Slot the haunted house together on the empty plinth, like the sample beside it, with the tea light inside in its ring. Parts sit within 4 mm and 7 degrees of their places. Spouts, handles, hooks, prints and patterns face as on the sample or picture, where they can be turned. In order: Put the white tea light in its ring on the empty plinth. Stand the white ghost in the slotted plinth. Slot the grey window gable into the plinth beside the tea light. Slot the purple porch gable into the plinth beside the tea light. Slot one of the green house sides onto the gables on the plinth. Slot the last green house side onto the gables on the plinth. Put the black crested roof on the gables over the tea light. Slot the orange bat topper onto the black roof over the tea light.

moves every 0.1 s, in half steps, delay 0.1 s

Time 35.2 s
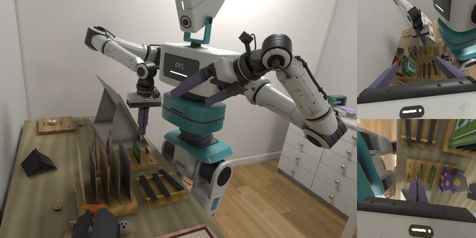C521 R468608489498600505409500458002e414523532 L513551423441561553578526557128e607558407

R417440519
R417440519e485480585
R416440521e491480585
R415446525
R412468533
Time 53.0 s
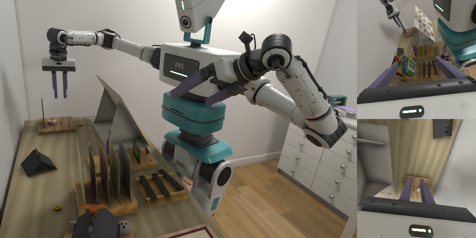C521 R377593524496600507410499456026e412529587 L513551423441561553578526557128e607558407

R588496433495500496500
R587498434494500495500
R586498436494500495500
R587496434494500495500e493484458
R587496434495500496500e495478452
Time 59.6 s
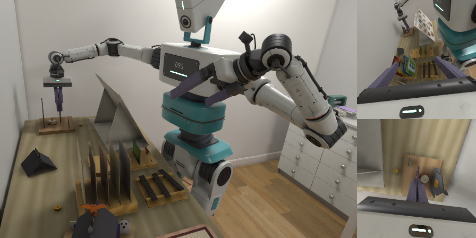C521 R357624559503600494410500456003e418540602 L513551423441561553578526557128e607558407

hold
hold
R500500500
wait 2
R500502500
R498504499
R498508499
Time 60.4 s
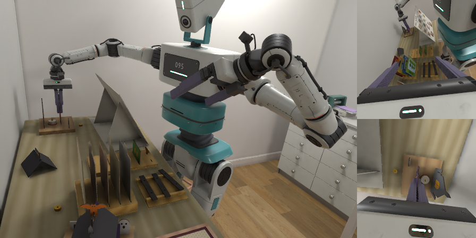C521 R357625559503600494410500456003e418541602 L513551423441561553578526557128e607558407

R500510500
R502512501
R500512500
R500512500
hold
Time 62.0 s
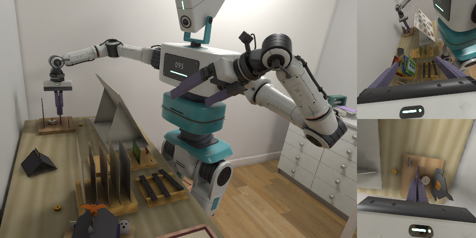C521 R357628559503600494410500456003e418541601 L513551423441561553578526557128e607558407

hold
R500508500
R500512500
R500516500
R500516500
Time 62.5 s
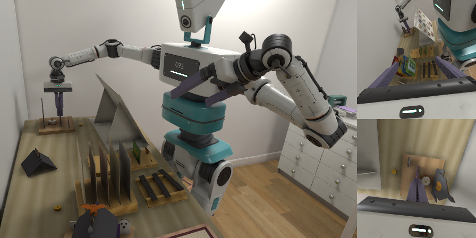C521 R357629559503600494410500456003e418542601 L513551423441561553578526557128e607558407

hold
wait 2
R499506502
R499502502500498500512
hold
R500502500500500500500
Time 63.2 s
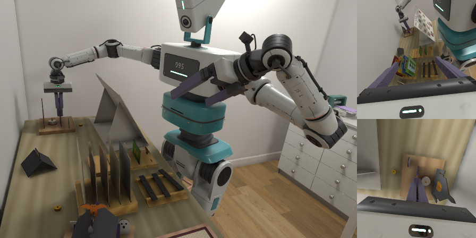C521 R357629559503600494411500455003e417542601 L513551423441561553578526557128e607558407

hold
R498500499
hold
hold
hold
R500470500
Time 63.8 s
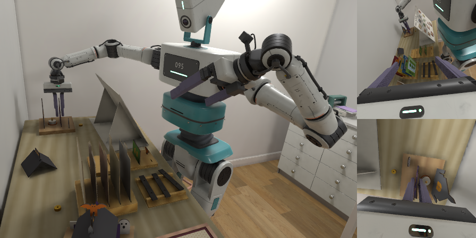C521 R357629559503600494411500455015e417542600 L513551423441561553578526557128e607558407

R500438500
R500414500
R503402500
R506398495
R515402489501500498507
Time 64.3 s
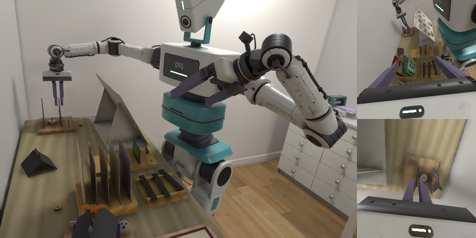C521 R357612559503600494411500455015e419539603 L513551423441561553578526557128e607558407

R539426469e509484509
R563452450e511490513
R576476439500502500500e509496511
R581490433
R584494432
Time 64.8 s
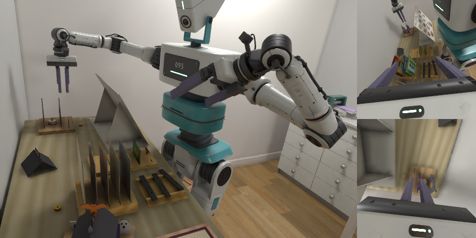C521 R370594549502600494410499456022e421536606 L513551423441561553578526557128e607558407

R582496434500500497500
R584496432
R584496432
R584494432
R584494432498502499500e483476468
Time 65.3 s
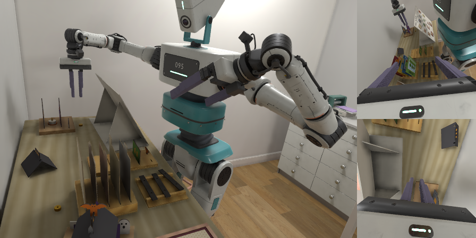C521 R395592529502600494410500456022e419534602 L513551423441561553578526557128e607558407

R582494434e482470460
R582494434e481468452
R582496434
R581494433
R581498433
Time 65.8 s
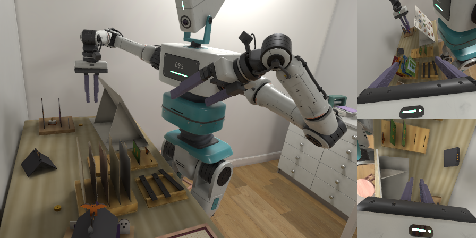C521 R416590512502600494410499457022e414527591 L513551423441561553578526557128e607558407

R582506434500502497500
R581518435e488474415
R578530436e491478410
R574542438e494486409
R569552442e498500407
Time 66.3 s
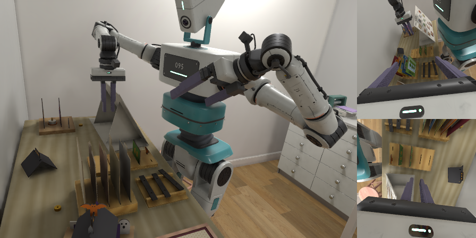C521 R439594494503600495409500458022e410519568 L513551423441561553578526557128e607558407

R561560450
R550566457
R534572470
R519572484
R507562493
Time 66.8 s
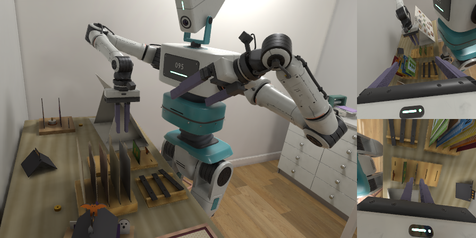C521 R454611482503600495409500458022e411523544 L513551423441561553578526557128e607558407

R502550497
R500530500
hold
hold
hold
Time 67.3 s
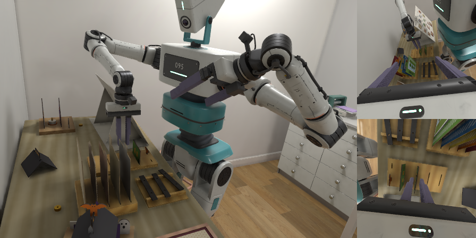C521 R455622481503600494409500458022e410529540 L513551423441561553578526557128e607558407

hold
R500530500500502500500e500510490
R500558500e499526484
R500562500e500532483
R500548500
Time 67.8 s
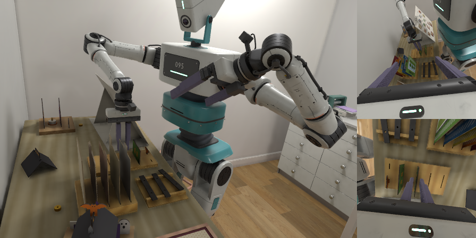C521 R455632481503600494409501458022e410534538 L513551423441561553578526557128e607559407

R500526500
hold
hold
R500500500499500502478
hold
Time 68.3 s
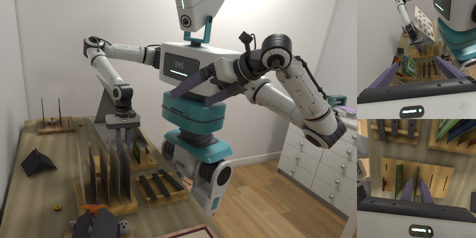C521 R455635481503600494409500459022e410536537 L513551423441561553578526557128e607559407

hold
hold
hold
hold
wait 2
R500470500
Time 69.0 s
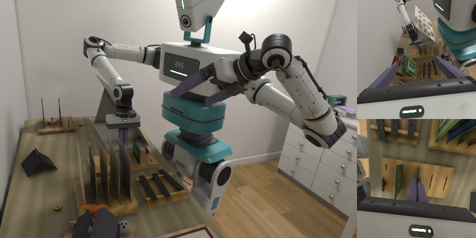C521 R455635481502600494409500459002e410535537 L513551423441561553578526557128e607559407

R500438500
R500416500
R500404500
R500396500e507446525
R500396500e509442529
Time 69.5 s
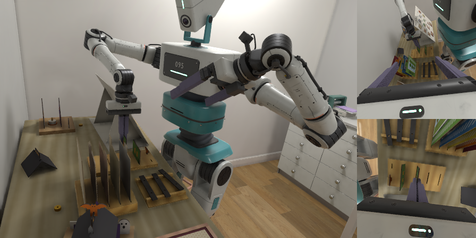C521 R455618481502600493409499459002e410526542 L513551423441561553578526557128e607559407

R498398503501502498500e512448528
R490402507501504498500
R462424522500514500500
R436454540500526500500
R421484551500532500500
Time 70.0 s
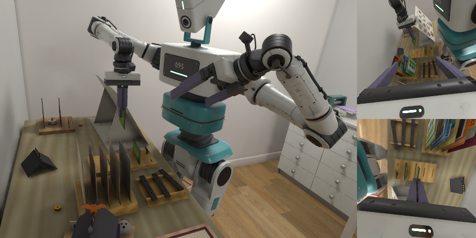C521 R452591483502600493407500463002e412514552 L513551423441561553578526557128e607558407

R416504555502534501500
R415510552502536501500e500520579
R415510552502536501500e505520575
R418510552502536501500e508522567
R418510552502536501500
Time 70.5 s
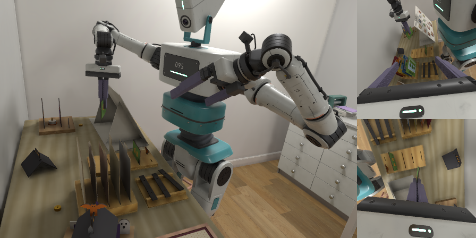C521 R429590498501600492400500496002e411520576 L513551423441561553578526557128e607559407

R419508550502536501500
R421508551502536501500
R422508550502536501500
R420508549502536501500
R421510551502536501500
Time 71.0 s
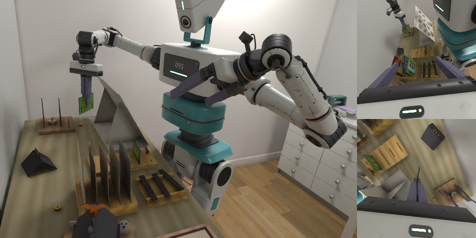C521 R406593512498600493405501530002e414527591 L513551423441561553578526557128e607558407

R421510551499536502500e513510529
R421510551499536502500e511508523
R419506550500534503500
R421508551502534501500
R420510553502536501500
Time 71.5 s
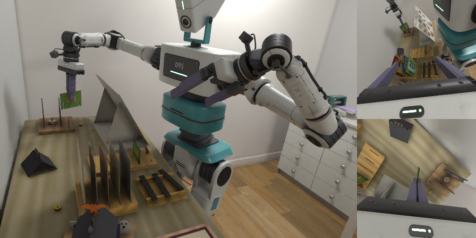C521 R384595526496600494420501561002e417531599 L513551423441561553578526557128e607558407

R417510554502536501500
R415510552502536501500
R419516550500534503500
R427528546500530503500
R445542535500520503500
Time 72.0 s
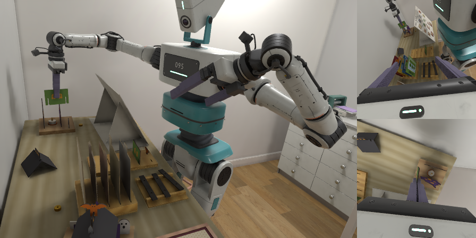C521 R362599541495600496446500584002e417533598 L513551423441561553578526557128e607558407

R466554520500512503500e496504492
R485556507
R497546500500502500500
R500526500
R500508500
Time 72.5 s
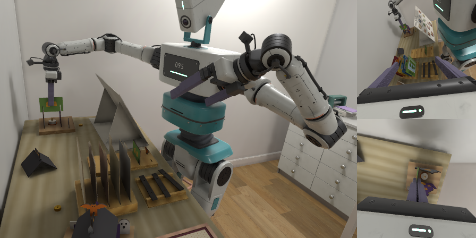C521 R353612546494600497456500590002e415535595 L513551423441561553578526557128e607558407

hold
hold
hold
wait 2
R498514499
R497532498
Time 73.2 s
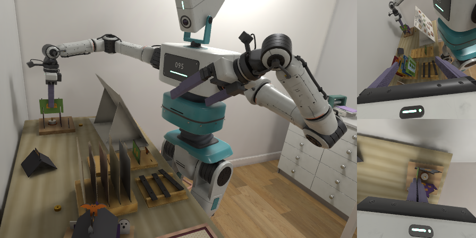C521 R353614546494600497456500590002e415536595 L513551423441561553578526557128e607558407

R497538498
R498538499
R502542501
R502540501498500499500
R502536501
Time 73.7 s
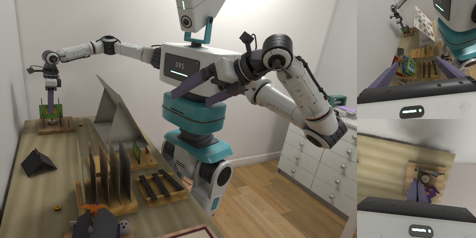C521 R352621546493600497456500590002e414537593 L514551423441561553578526557128e607559407

R503534502
R503528502
hold
hold
R502522501
R502526501
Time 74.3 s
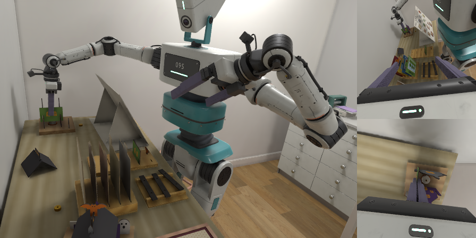C521 R352624546493600497456500590002e414538593 L514551423441561553578526557128e607558407

R502530501
R502534501
R502536501
hold
hold
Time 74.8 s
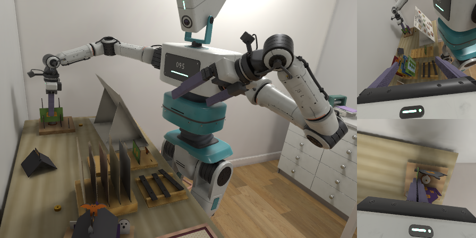C521 R353624546493600497456500590002e413538593 L514551423441561553578526557128e607559407

hold
R497518500500498497500
R496506499
R497504498501500496500
hold
R498512499
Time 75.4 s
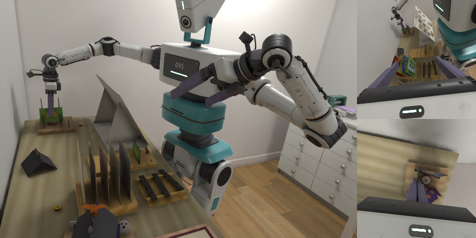C521 R352624546495600497455501589002e413539592 L513551423441561553578526557128e607558407

R498520499
R500526500500500500500
R500530500
R498530499
R497530500
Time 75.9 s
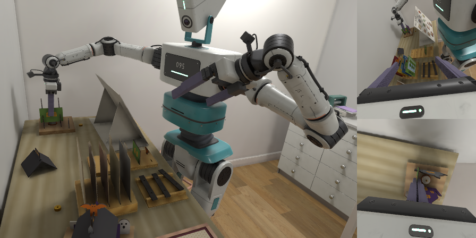C521 R352625546494600497456500590002e413539591 L514551423441561553578526557128e607559407

hold
hold
R503524502499500502500
R508532503496500505500
R508538503
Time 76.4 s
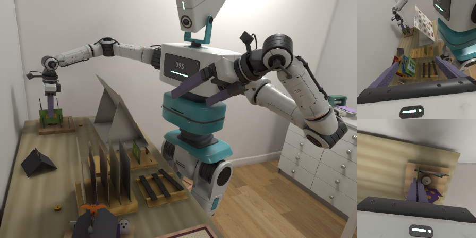C521 R352626545494600497456500590002e413539592 L514551423441561553578526557128e607558407

R503534502
R503526502
hold
hold
hold
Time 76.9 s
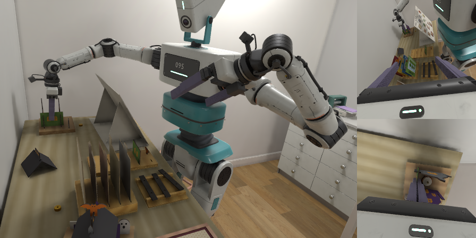C521 R353630546493600496455500590002e413540593 L514551423441561553578526557128e607558407

hold
R503522502
R503526502
R503524502499500502500
hold
hold
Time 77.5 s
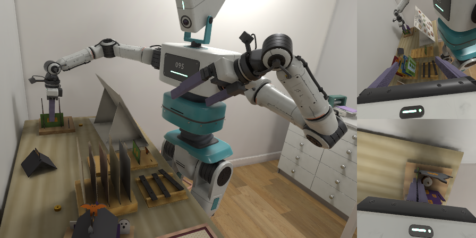C521 R353632546493600496455500590002e413541592 L514551423441561553578526557128e607558407

R503508502
R503502502500500500512
R502500501
hold
R502500501
hold
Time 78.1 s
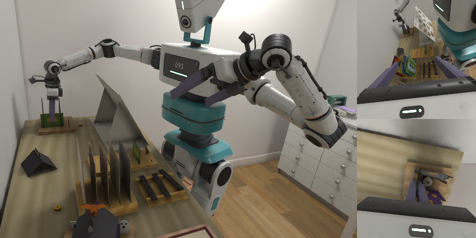C521 R353632546493600496455500590014e413541593 L513551423441561553578526557128e607558407

hold
hold
hold
R500472500e505486506
R501440498e506478512
R510418490500496500500
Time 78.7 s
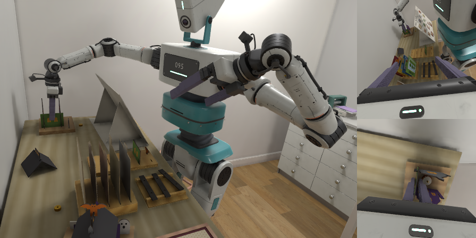C521 R353627546493600496455500590014e414539594 L513551423441561553578526557128e607558407

R521414478500490500508
R542434459500480500500
R562460438501472498500
R570478430501468498500
R573486427500466500500e495484486
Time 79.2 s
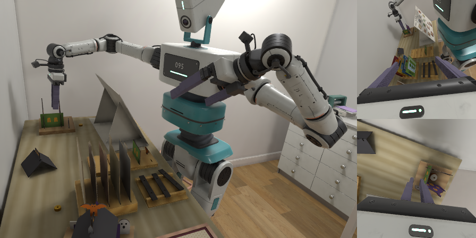C521 R364610535493600495441500580022e416535597 L513551423441561553578526557128e607558407

R578490430501466498500
R581490433501466498500
R583490436500466497500
R583488439498466499500
R587490442498464499500
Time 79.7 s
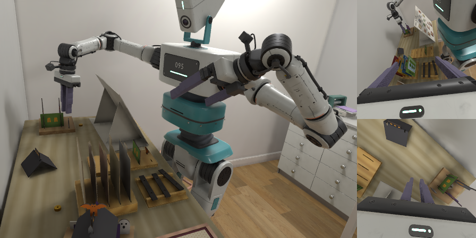C521 R386607516495600494418499557022e414532592 L513551423441561553578526557128e607558407

R587490444500464497500e490482466
R589488448501464498500e490478463
R591488452500466500500e491480461
R594490455498466499500
R595488457500464497500
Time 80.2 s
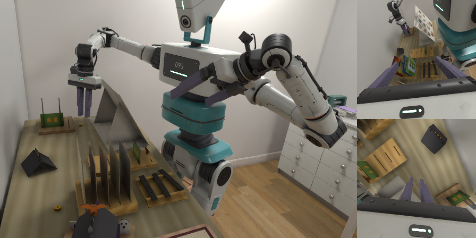C521 R411604502497600493403499526022e411527582 L513551423441561553578526557128e607558407

R597488461501464498500
R597490464500464500500
R598492467498466499500e499476440
R598494470500466497500e502474435
R599506475500466497500
